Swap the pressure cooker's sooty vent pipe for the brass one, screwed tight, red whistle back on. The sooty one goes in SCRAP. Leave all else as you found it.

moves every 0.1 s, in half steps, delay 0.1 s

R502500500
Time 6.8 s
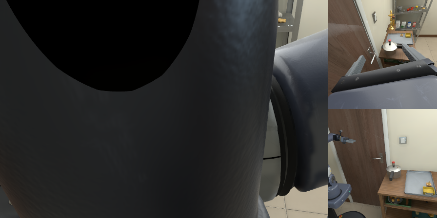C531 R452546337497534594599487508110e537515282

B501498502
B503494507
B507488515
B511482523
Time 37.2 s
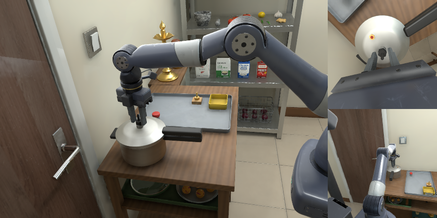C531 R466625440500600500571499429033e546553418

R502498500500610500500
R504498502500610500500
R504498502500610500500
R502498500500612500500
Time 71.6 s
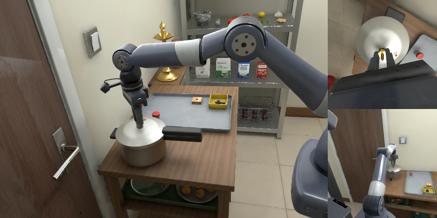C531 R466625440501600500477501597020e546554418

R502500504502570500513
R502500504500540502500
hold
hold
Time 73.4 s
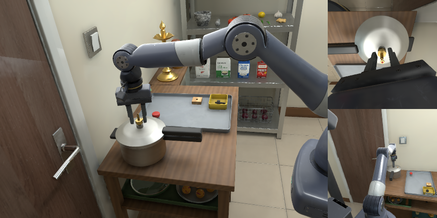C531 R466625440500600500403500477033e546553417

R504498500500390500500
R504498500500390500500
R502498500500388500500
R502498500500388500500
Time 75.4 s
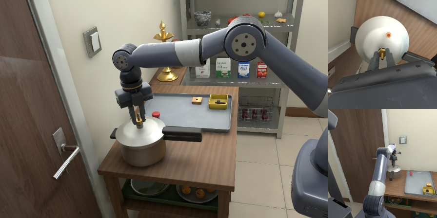C531 R466625440500600500591500541020e546553417

hold
hold
R502498500500500500500
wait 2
R502498500500546500500
R500498500500594500500
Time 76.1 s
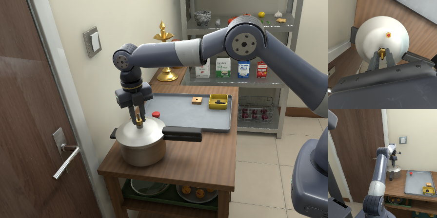C531 R466625440500600500596500528020e546553417

R500498500500610500500
R500498502500610502500
R500498502500612502500
R500498502500612500500
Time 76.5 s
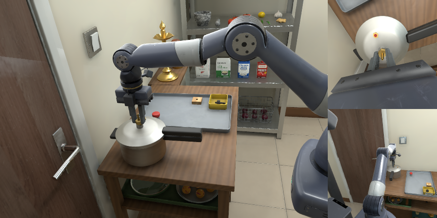C531 R466625440500600500586500448020e546553418

R500498502500612500500
R500498502500612500500
R500498504500610500500
R500498504500612500500
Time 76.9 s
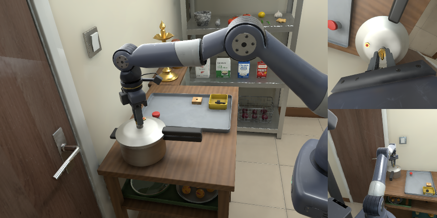C531 R466625440500600500518499402020e546553418

R502498504502610500500
R502498504502614500500
R502498504500612502500
R502498504502612502500
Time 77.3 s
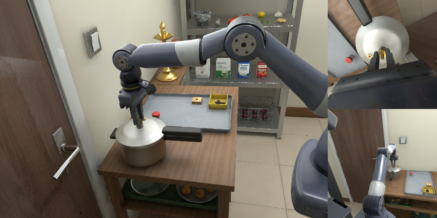C531 R466625440500600499440500420020e546553418

R502498504502612500500
R502498504500614500500
R504498504500612500500
R504498504502610500500
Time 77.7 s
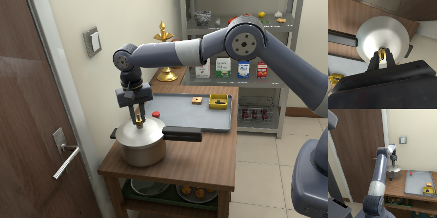C531 R466625440500600500400500491020e546553418

R504498502502612500500
R504498502500612500500
R504498502500610500500
R504498502500608500500
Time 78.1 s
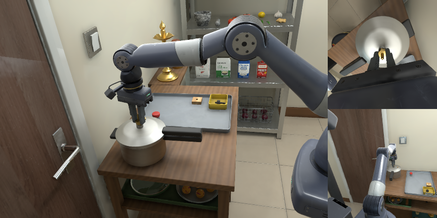C531 R466625440500600500427500568020e546553418

R504498502500608500500
R504498502500602500500
R504498500500590500500
R504498500500570500513
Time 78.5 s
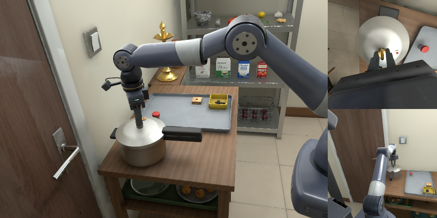C531 R466625440500600500493500600020e546553417

R504498500500538500500
R502498500500512500500
hold
R502498500500500500500
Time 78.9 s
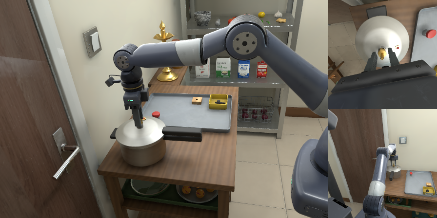C531 R466625440500600500510500599033e546553417

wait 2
R502498500500454500500
R502498502500406500500
R504500502500390500500
R504500500500388500500
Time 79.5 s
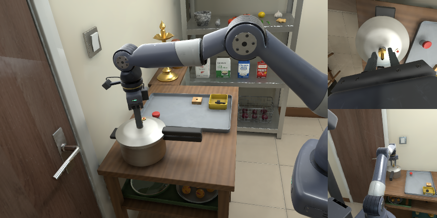C531 R466625440500600500477500597033e546553417

R502498500500390500500
R502496500500388500500
R502498500500388500500
R502498500500390500500
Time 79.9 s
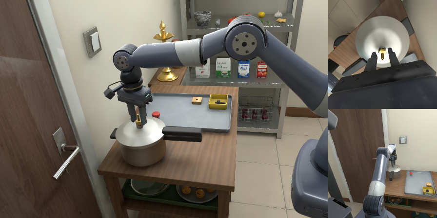C531 R466625440500600500408500539033e546553417

R502498502500388500500
R504498502500390500500
R504498500500388500500
R502498500500390500500
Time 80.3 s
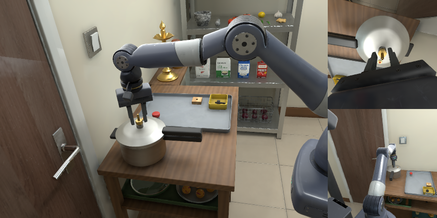C531 R466625440500600500409500458033e546553417

R502498500500388500500
R502498500500388500500
R502498500500388500500
R502498502500388500500
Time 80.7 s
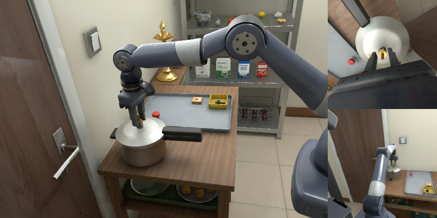C531 R466625440500600500471500404033e546553417

R502498502500390500500
R504498500500388500500
R504500500500388500500
R502498500500388500500
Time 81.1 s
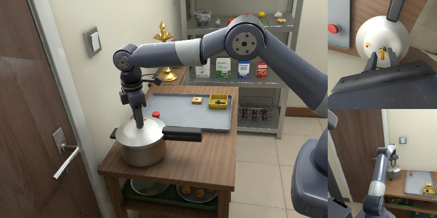C531 R466625440500600500542500409033e546553417

R502498502500388500500
R502498500500390500500
R502498500500392500500
R502498500500398500500
